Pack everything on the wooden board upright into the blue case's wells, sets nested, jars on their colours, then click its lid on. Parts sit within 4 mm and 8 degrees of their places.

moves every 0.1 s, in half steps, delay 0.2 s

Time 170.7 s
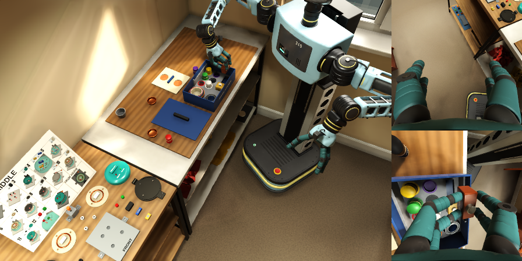C555 R513795559536593489581463453021t519503625i519541631m481540631r481502625e529729631 L581752391451579464440500580112t519566631i519434631m481434631r481566631e681723429

hold
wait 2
R501506504497496501500
R499512508
R499518508497496501500
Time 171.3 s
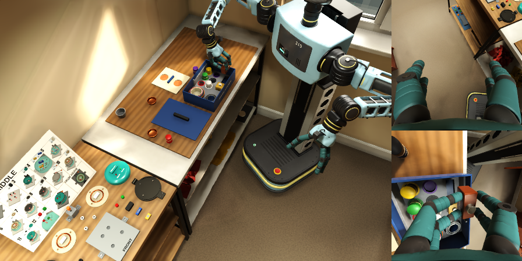C555 R513796559536593489580463453021t519503625i519541631m481540631r481502625e529729631 L581752391451579464440500580112t519566631i519434631m481434631r481566631e681723429

R498522506
R501536504500498500500
R501552503
R502562501
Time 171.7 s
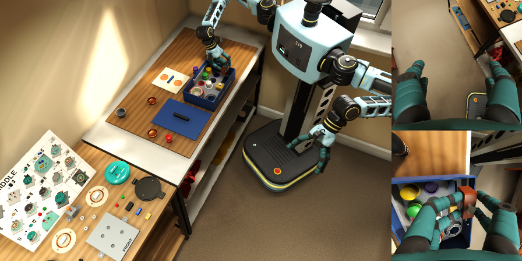C555 R512798560535593488581463455021t519503625i519541631m481540631r481502625e530729631 L581751391451579464440500580112t519566631i519434631m481434631r481566631e681723429

R502560501
R502546501
R501530503
R501516503499500502500
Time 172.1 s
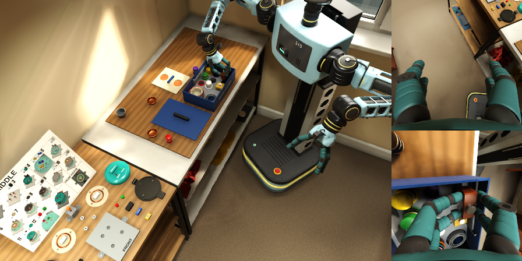C555 R512808560536593489581463455021t519503625i519541631m481540631r481502625e527731629 L581752391451579464440500580112t519566631i519434631m481434631r481566631e681723429

hold
hold
hold
hold
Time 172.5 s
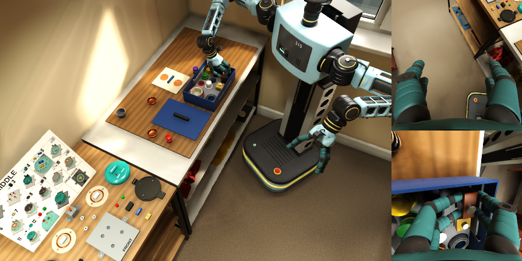C555 R512813560535593488582463455021t519503625i519541631m481540631r481502625e526731629 L581752391451579464440500580112t519566631i519434631m481434631r481566631e681723429

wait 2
R500502500
R500506500
R500508500500498500500
R500506500
R502504501
R502504501
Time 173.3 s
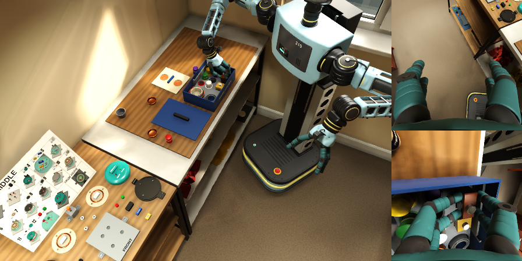C555 R512814560535593489582464455021t519503625i519541631m481540631r481502625e526731628 L581752391451579464440500580112t519566631i519434631m481434631r481566631e681723429

R500502500
R498502499
R496500499
R497502501
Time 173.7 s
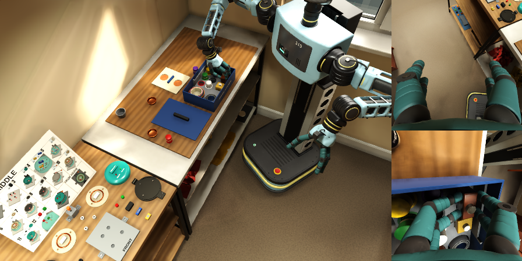C555 R512815560535593489582464456021t519503625i519541631m481540631r481502625e525732628 L581752391451579464440500580112t519566631i519434631m481434631r481566631e681723429

R499502502499500502500
R504504501498500506500
R506508502499500510500
R508512502499500516500
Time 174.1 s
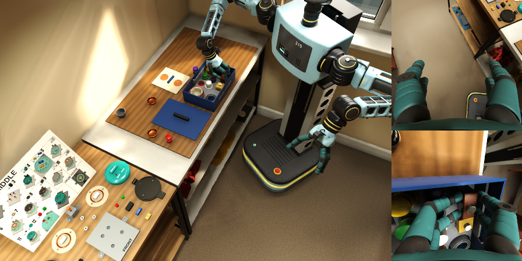C555 R511815560535593489582464456021t519503625i519541631m481540631r481502625e525732627 L581752391451579464440500580112t519566631i519434631m481434631r481566631e681723429

R508514502500500519500
R508514501498500518500
R506510502498500512500
R504504501
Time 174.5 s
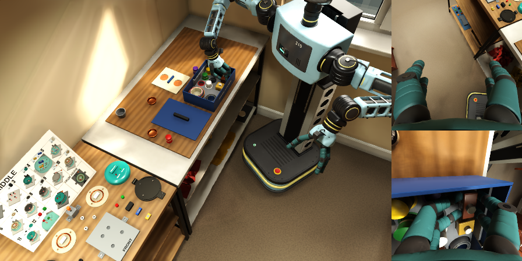C555 R512817560528595488585470456021t519503625i519541631m481540631r481502625e526731629 L581752391451579464440500580112t519566631i519434631m481434631r481566631e681723429

R502500501499500502500
hold
hold
Rt500492505i500504500m500502500r500497503
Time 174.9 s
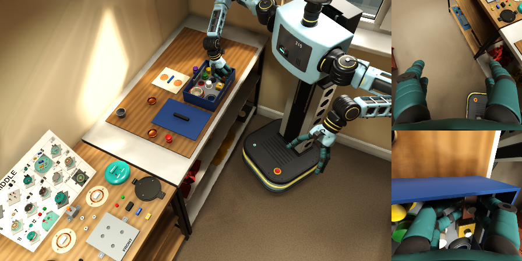C555 R513818560522597488586474456021t519503625i519541631m481540631r481502625e528731630 L581751391451579464440500580112t519566631i519434631m481434631r481566631e681723429

Rt500488506i500506500m500503500r500496503
Rt500487506i500508500m500504500r500495503
Rt500493502i500503500r500495502
Rt500499500i500501500m500499500r500499501
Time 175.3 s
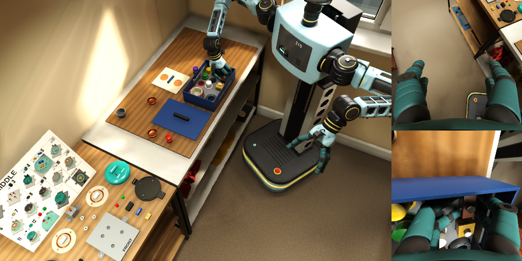C555 R513818560522597488586475456033t519495630i519544631m481542631r481499627e528731630 L581752391451579464440500580112t519566631i519434631m481434631r481566631e681723429

Rt500502499i500500499r500501499
Rt500505498r500502499
Rt500505498i500499499
Rt500502500i500499500
